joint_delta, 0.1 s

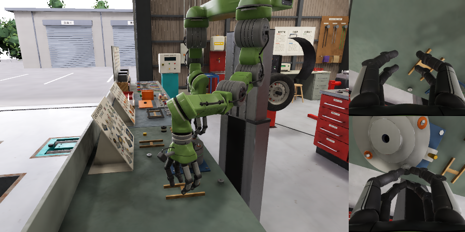R joints -58 -44 70 83 128 136 -84, 239 47 127, 2 1 -100, -1 -100 -1, 10, tips 16 -12 144, 18 14 144, -18 4 145, -18 -5 145. L joints 20 -3 61 38 139 120 -140, 513 353 100, -1 0 -100, 18 -98 0, 37, tips 19 27 146, 18 -26 147, -18 -26 147, -18 27 146. Torso joints 840. Base. Camera 863 918 519, -48 -83 -28, -87 50 -1

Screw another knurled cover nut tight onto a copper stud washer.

R501529471497497514611490t502525485i500462475m500461468r500539469 L500502499498500500499501t500500500i500499500m500500500r500500500 B500500500
